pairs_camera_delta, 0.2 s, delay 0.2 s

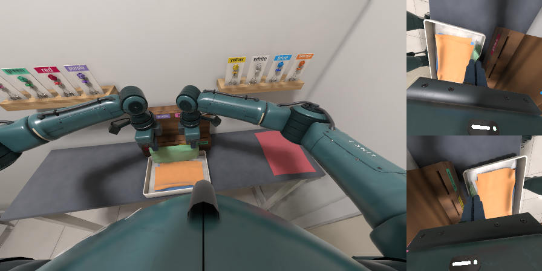R -40 36 542, 0 67 74, 13 74 -67, 3. L -184 45 519, 1 66 75, -14 -74 66, 2. Base. Head 0 48. Camera 543, 0 -67 -74

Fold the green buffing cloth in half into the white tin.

R: position x=+0 y=+2 z=+1 grip=-3 | L: position x=+1 y=+4 z=+0 rotation rx=+0.2 ry=-0.3 rz=+0.0 grip=-2 | base forward=+0 left=+0 turn_left=+0.0 | head pan=-0.1 tilt=-0.1
